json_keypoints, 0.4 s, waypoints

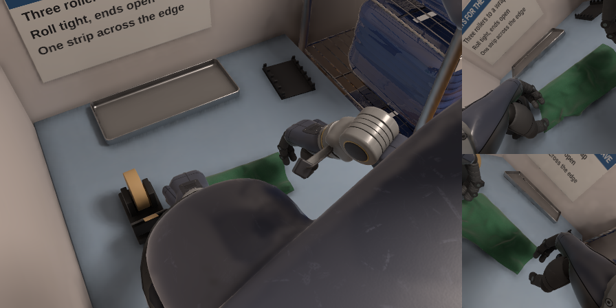R 392 -75 913, 7 1 -100, 99 14 7, 27, tips 15 26 124, 24 68 126, 6 68 125, -10 40 66, -21 39 60. L 395 139 904, 12 0 -99, -99 8 -12, 28, tips 15 -26 124, 24 -68 126, 6 -68 125, -10 -40 66, -21 -39 59. Base. Camera -54 265 1643, 57 -25 -78, -44 -90 -3
{"right": {"points": [384.1, -75.9, 1032.3, 368.7, -78.4, 911.0, 415.6, -71.8, 914.2], "thumb": [14.9, 25.7, 124.3], "index": [23.7, 68.3, 125.5], "middle": [6.3, 67.9, 125.1], "ring": [-9.8, 40.3, 66.1], "little": [-21.3, 38.8, 59.6]}, "left": {"points": [379.6, 138.7, 1022.9, 370.9, 140.9, 900.9, 418.1, 137.1, 906.8], "thumb": [14.7, -25.6, 124.3], "index": [23.8, -68.3, 125.6], "middle": [6.3, -68.4, 125.2], "ring": [-9.9, -40.1, 65.8], "little": [-21.4, -38.8, 59.4]}, "base": [0.0, 0.0, 0.000]}

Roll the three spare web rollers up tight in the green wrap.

{"right": {"points": [421.3, -49.1, 1012.7, 400.2, -51.5, 892.2, 447.7, -46.5, 893.2], "thumb": [15.0, 25.4, 124.4], "index": [23.7, 68.4, 125.5], "middle": [6.3, 68.0, 125.0], "ring": [-9.8, 40.3, 66.2], "little": [-20.8, 38.9, 59.0]}, "left": {"points": [432.2, 146.5, 1013.3, 411.9, 152.2, 892.8, 458.3, 140.4, 893.9], "thumb": [14.8, -25.4, 124.3], "index": [23.8, -68.4, 125.6], "middle": [6.3, -68.5, 125.2], "ring": [-10.0, -40.0, 65.8], "little": [-20.7, -39.1, 59.9]}, "base": [-0.1, -0.1, 0.000]}
